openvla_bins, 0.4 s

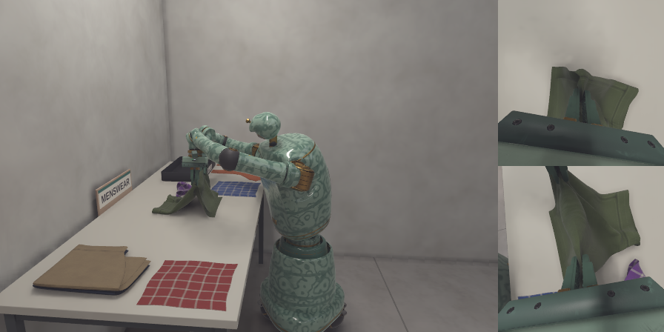R -235 30 1882, -6 96 -27, -99 -3 12, 7. L -251 79 1700, -2 100 1, -99 -2 12, 7. Base. Camera 1436, 0 -97 -25

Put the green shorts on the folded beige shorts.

125 95 119 128 130 128 16 124 94 119 128 130 128 13 128 128 128
